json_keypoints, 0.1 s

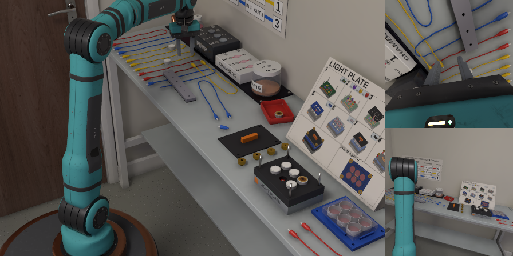R 600 414 93, 0 -1 -100, -99 14 -1, 40. Base. Camera -118 -1504 1110, 30 77 -56, 93 -37 -2
{"arm": {"points": [599.4, 414.6, 213.3, 629.9, 409.8, 93.4, 570.0, 418.1, 93.1]}, "base": [0.0, 0.0, 0.000]}

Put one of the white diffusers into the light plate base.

{"arm": {"points": [575.1, 479.4, 205.0, 604.8, 478.5, 84.8, 544.4, 480.9, 85.1]}, "base": [-0.1, 0.1, 0.000]}
